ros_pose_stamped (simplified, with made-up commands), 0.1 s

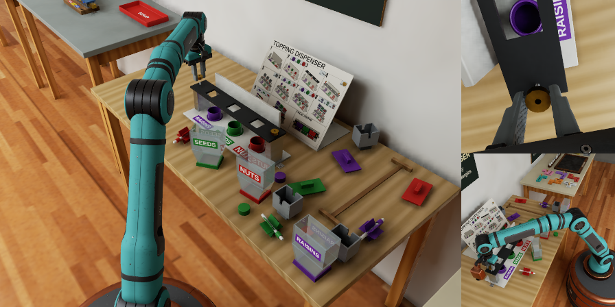R 666 646 163, 0 0 -100, -100 -7 0, 27. Base. Camera -52 -683 1000, 41 65 -64, 83 -56 -4
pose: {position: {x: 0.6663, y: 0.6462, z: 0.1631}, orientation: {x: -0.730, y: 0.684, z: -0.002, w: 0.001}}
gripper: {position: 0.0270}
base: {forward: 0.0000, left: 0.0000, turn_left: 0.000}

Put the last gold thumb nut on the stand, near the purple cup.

pose: {position: {x: 0.6668, y: 0.6458, z: 0.1576}, orientation: {x: -0.729, y: 0.685, z: -0.002, w: 0.001}}
gripper: {position: 0.0000}
base: {forward: -0.0001, left: 0.0000, turn_left: 0.001}
